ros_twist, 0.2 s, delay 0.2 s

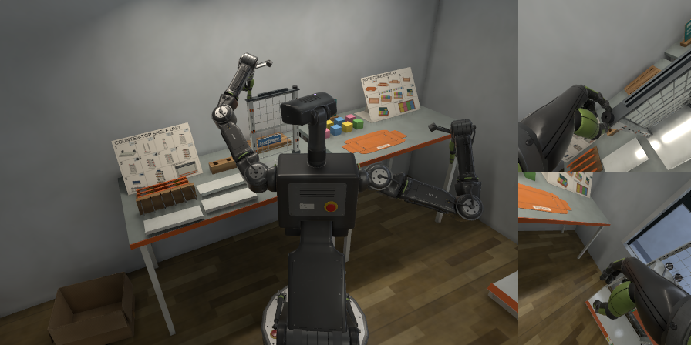R 290 -581 1006, 7 -5 -100, 86 -50 8, 42, tips 15 18 124, 24 75 125, 6 75 125, -10 40 66, -21 39 59. L 596 314 1193, 0 0 -100, -91 -42 0, 4, tips 6 -34 124, 25 -62 125, 6 -44 69, -10 -42 61, -21 -41 56. Base. Camera -1066 41 1798, 84 13 -53, 11 -99 -7

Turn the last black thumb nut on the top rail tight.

right_twist: {linear: {x: 0.000, y: 0.000, z: 0.000}, angular: {x: 0.00, y: 0.00, z: 0.00}}
right_gripper: {position: 0.042}
right_thumb: {thumb_x: 0.000, thumb_y: 0.000, thumb_z: 0.000}
right_index: {index_x: 0.000, index_y: 0.000, index_z: 0.000}
right_middle: {middle_x: 0.000, middle_y: 0.000, middle_z: 0.000}
right_ring: {ring_x: 0.000, ring_y: 0.000, ring_z: 0.000}
right_little: {little_x: 0.000, little_y: 0.000, little_z: 0.000}
left_twist: {linear: {x: 0.000, y: 0.000, z: 0.000}, angular: {x: 0.00, y: 0.00, z: 0.00}}
left_gripper: {position: 0.003}
left_thumb: {thumb_x: -0.019, thumb_y: 0.016, thumb_z: 0.003}
left_index: {index_x: 0.016, index_y: -0.012, index_z: 0.003}
left_middle: {middle_x: 0.000, middle_y: 0.000, middle_z: 0.000}
left_ring: {ring_x: 0.000, ring_y: 0.000, ring_z: 0.000}
left_little: {little_x: 0.000, little_y: 0.000, little_z: 0.000}
cmd_vel: {linear: {x: 0.000, y: 0.000}, angular: {z: 0.00}}
